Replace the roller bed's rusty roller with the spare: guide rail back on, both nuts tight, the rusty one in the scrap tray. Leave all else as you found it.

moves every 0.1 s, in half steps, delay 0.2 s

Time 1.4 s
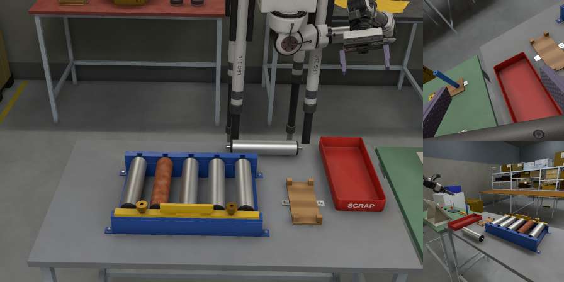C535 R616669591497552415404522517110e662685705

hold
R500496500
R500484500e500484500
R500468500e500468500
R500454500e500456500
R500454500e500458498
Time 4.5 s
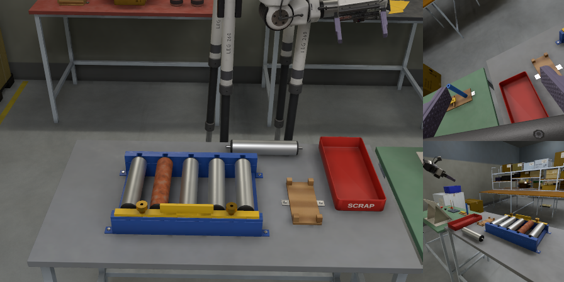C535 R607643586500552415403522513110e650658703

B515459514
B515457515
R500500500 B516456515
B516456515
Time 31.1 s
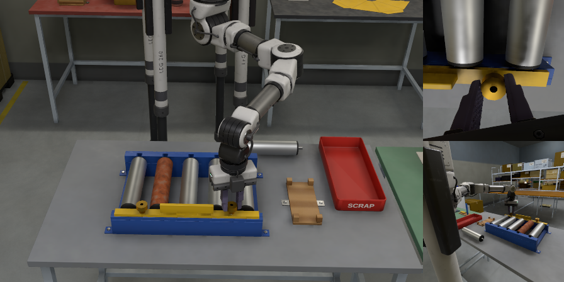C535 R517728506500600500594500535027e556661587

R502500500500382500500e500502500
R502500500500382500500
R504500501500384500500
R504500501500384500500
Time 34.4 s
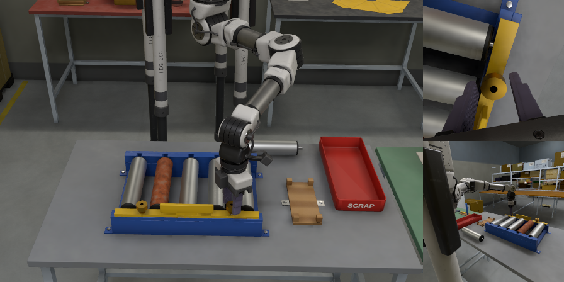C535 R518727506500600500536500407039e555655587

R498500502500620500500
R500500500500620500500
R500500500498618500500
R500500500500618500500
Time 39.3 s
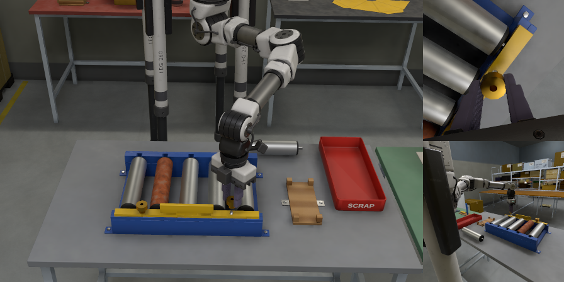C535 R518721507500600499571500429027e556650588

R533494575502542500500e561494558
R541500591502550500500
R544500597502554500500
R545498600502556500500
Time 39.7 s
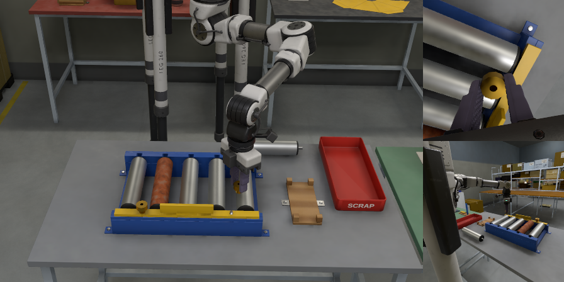C535 R524719522500600499548499412027e568648600

R545500600502556500500
R545502600502556500500
R543500599502556500500
R543500599502556500500
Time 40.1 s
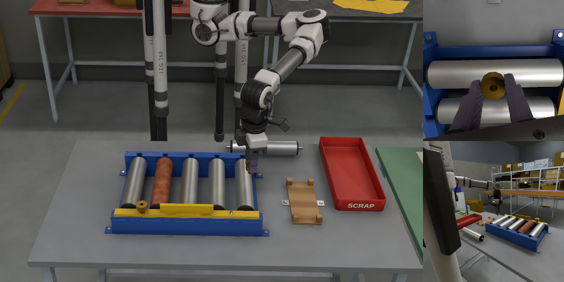C535 R533719540500600500515500401027e578646614

R545500600500556500500
R544502597500556500500
R541508589502556500500
R535520577502556500500
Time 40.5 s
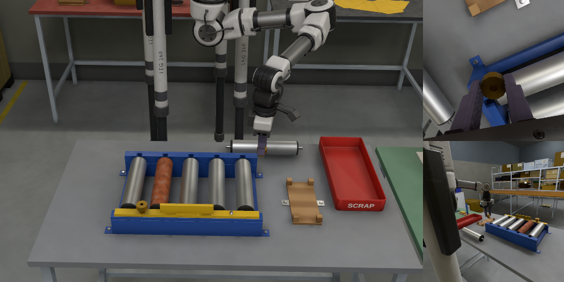C535 R542719561500600499474499404027e587645635

R525538555502556500500
R516556535500556500500e510538534
R507572518500554500500e507546507
R503578507500552500500
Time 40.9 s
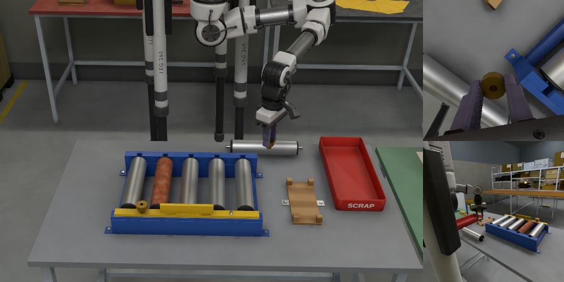C535 R549727576500600500433500426027e591650654

R500572500500544500500
R500558500500534500500
R500542500500520500500
R500530500500510500500
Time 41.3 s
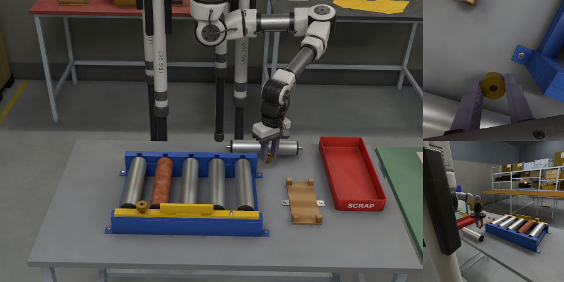C535 R549741577500600501414500449027e592656653

R500518500
R500510500498500500515
hold
R500506498500500500500
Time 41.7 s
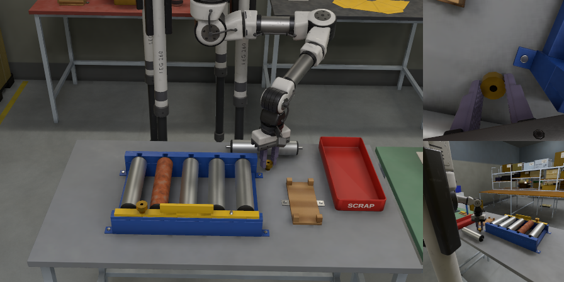C535 R549746577500600500411500455027e592660651

hold
hold
hold
hold
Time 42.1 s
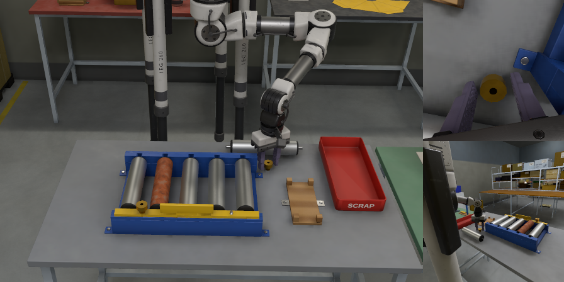C535 R549747577500600500411500455042e592660651

hold
R500490500500508500500
R500478500500520500500
R500458500500540500500
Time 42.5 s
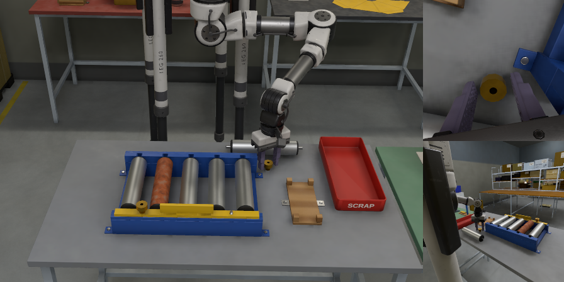C535 R549746577500600500410500456042e592660651

R500440500500556500500
R498424500500574500500
R493418495500586500500
R478428484502590500500e495472485
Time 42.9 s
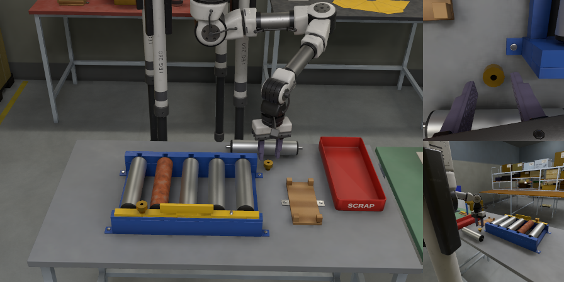C535 R549736577500600500401500487042e591654653

R461444471502592500500
R441466455500592500500
R425482442500592500500
R414492434500592500500
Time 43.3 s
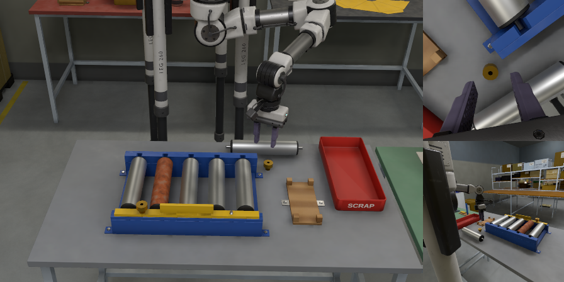C535 R543722572500600500414500551042e590648649

R411498429500592500500
R409498429500592500500
R409498431500592500500
R409498431500592502500
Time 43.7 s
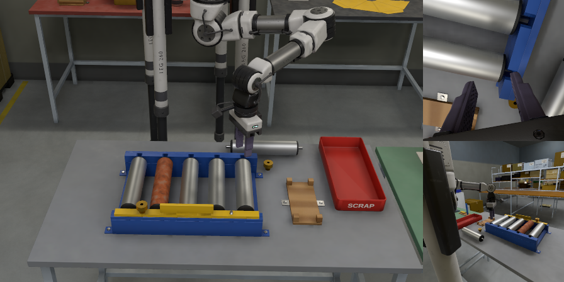C535 R525720558501600500465500594042e585649628

R411498429500592502500
R411496429500592500500
R409496431498592500500
R409496431498592500500
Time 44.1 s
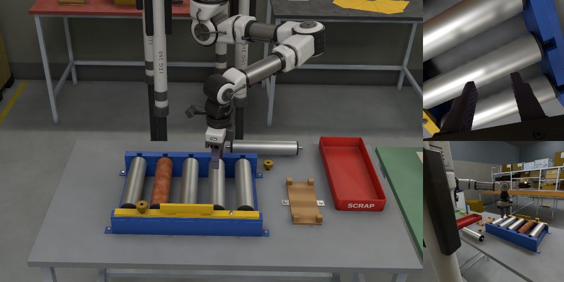C535 R506720543500600501531499595042e574652606

R409496429498592502500
R409496429500592502500
R409498429500592500500
R411496429498592500500
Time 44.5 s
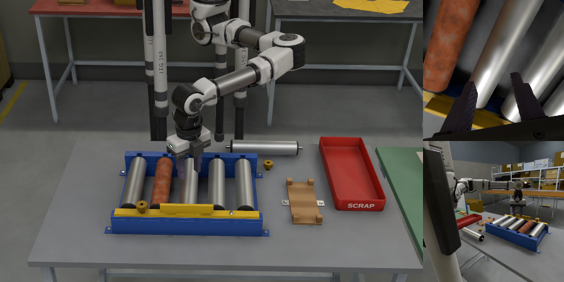C535 R486719528500600500584500555042e557654588

R413496432498590502500
R422496439498580502500
R434498448498568500500
R454498461498548500500
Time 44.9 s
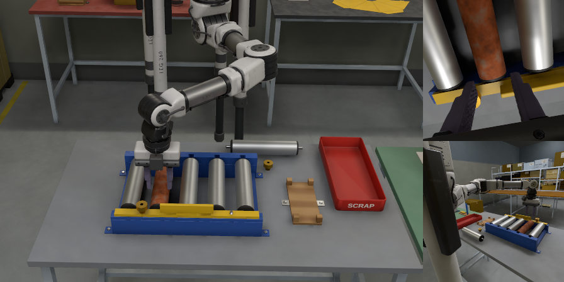C535 R468718514500600501600500492042e536657576

R472498477498530500500
R488500488
R497500495
hold
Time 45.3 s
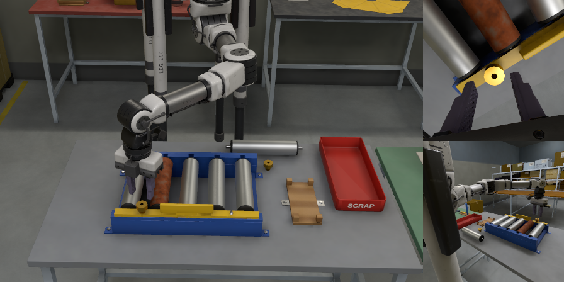C535 R459718507500600500592500461042e522658571

hold
hold
R502504500
R502512500
R502522500
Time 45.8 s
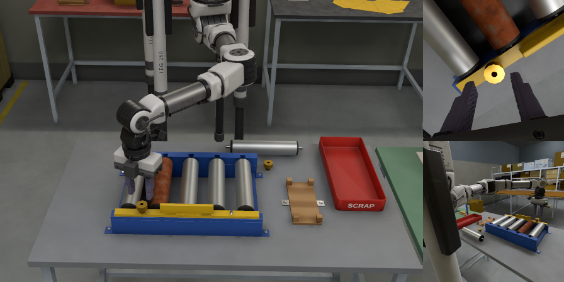C535 R459718506500600500592500461042e522658571

R500532500500502500500
R500536500
R500536498
R502526498
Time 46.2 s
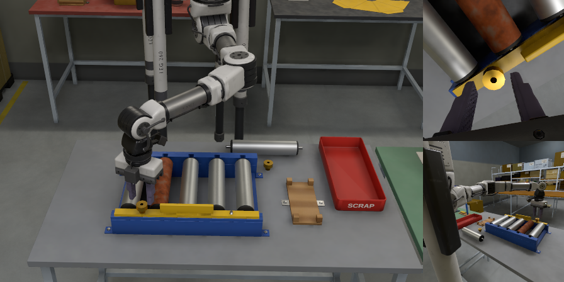C535 R459724506500600500592500461042e522660571

R502516500
R500506500
hold
hold
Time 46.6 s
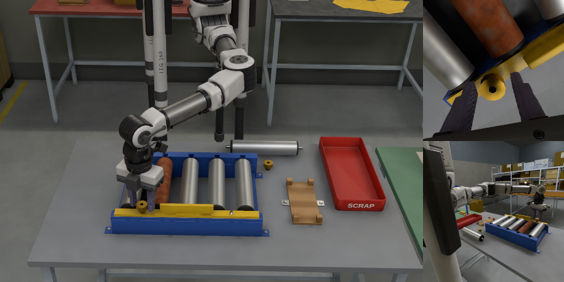C535 R459728506500600500592500460042e522663571

R500500500500500500460
R500500500500500500460
R500500500500500500460
R500500500500500500460
hold
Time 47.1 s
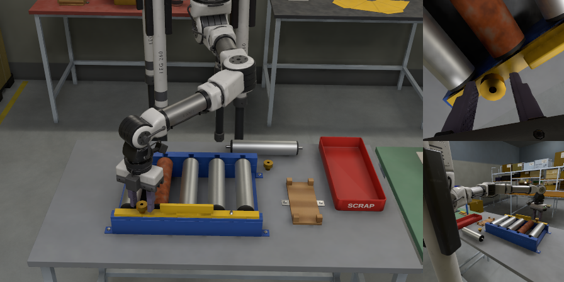C535 R459729506500600500592500460033e522663571

hold
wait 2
R502500500500452500500
R502500500500404500500
R502500500500382502500
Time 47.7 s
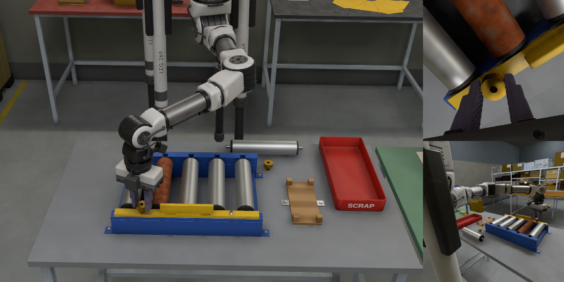C535 R459729506500600500593500463027e522663571

R502500500500382502500
R502500498500382502500
R502500498500380502500
R504500501500380502500
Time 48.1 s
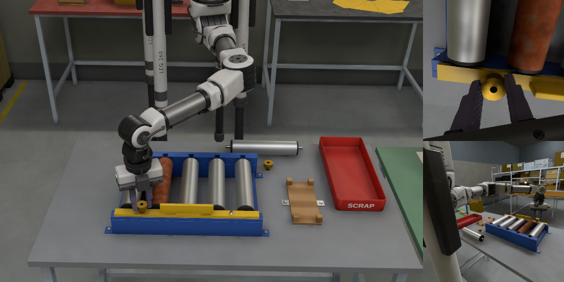C535 R459728506500600500590500544027e522663571

R504500501500380502500
R504500501500380500500
R504500501500380500500
R504500501500382500500e504506501
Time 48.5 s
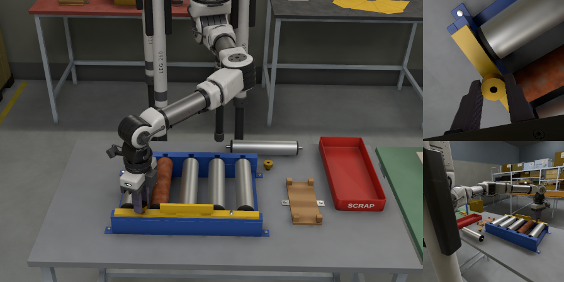C535 R459728506500600500525500597027e521662571

R504500501500382500500
R504500501500380500500
R504500503500380500500
R504500503500380500500
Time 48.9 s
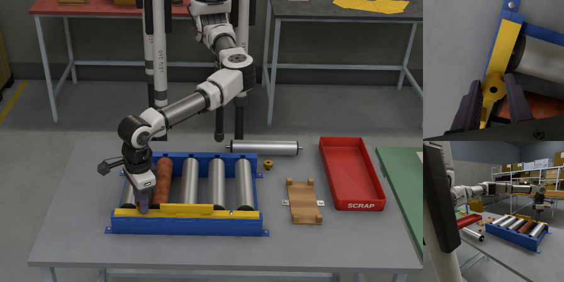C535 R459728506500600500443500582027e521662571

R504500503500382500500
R504500503500382500500
R504500503500380500500
R504500503500380500500
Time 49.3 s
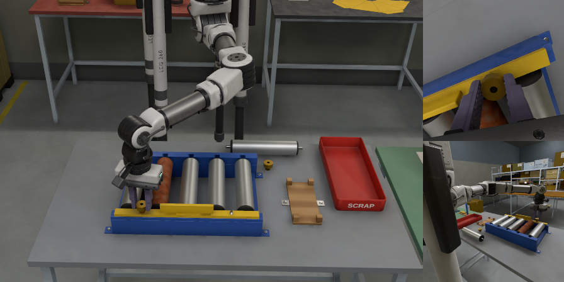C535 R459728506500600500401500510027e521661571

R504500503500382500500
R502500502500382500500
R502500502500380500500
R502500502500380500500
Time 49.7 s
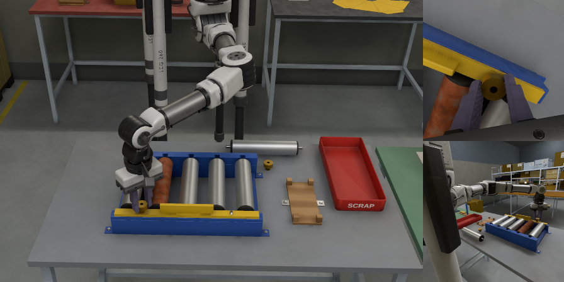C535 R459728506500600500427500431027e521660571

R502500502500380500500
R502500502500382500500
R502500502500390500512
R502500500500428500500
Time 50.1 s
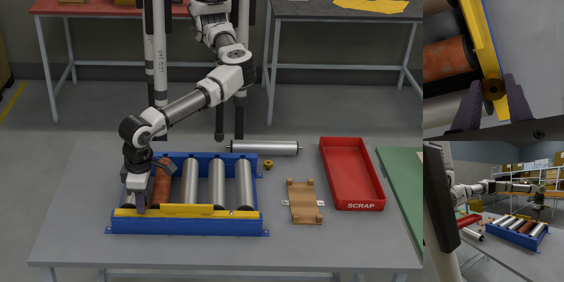C535 R459728506500600500505500400027e521659571

hold
hold
hold
hold
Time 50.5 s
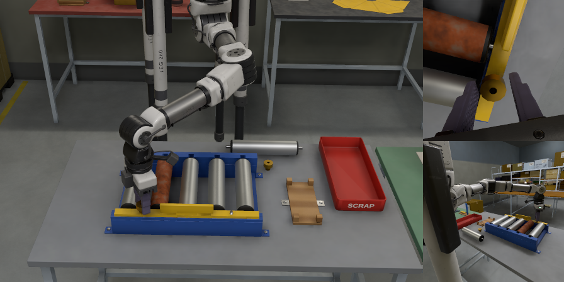C535 R459728506500600500546500411039e521658571

R498500502500546500500
R498500502498594500500
R498500500498614500500
R500500500500614500500
R500502500500616500500
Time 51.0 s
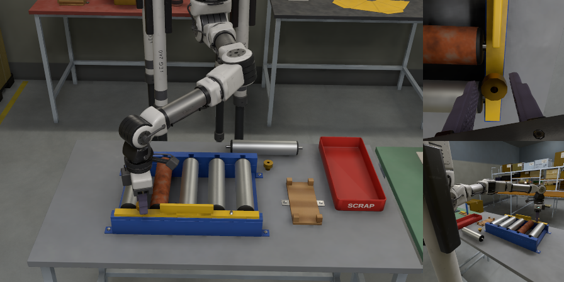C535 R459728506500600500504500400039e521659571

R500502500500616500500
R500500500500616500500
R498500500500616500500
R498500500500616500500
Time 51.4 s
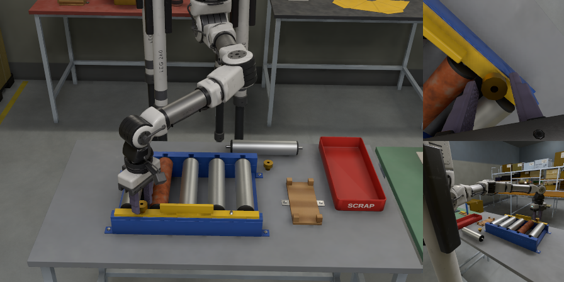C535 R459728506500600500436500423039e521660571

R500500500500616500500
R500500500498616500500
R500500500498616500500
R500500500500616500500
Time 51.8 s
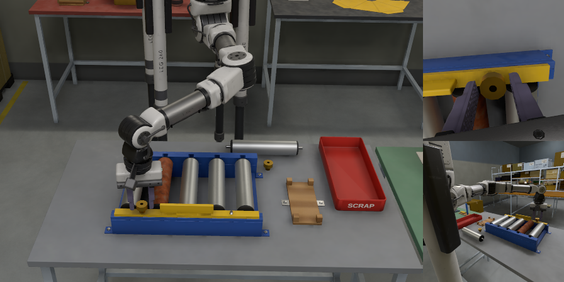C535 R459728506500600501400500497039e521661571

R500500500500614500500
R500500500500614500500
R500500500500616498500
R500500500500616498500
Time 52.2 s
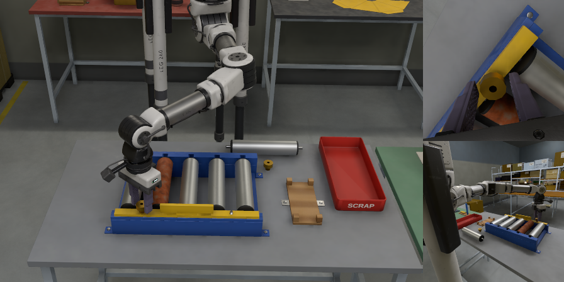C535 R459728506500600500439500580039e521661571

R500500500500616500500
R500500500500616500500
R500500500500616500500
R500500500500616500500
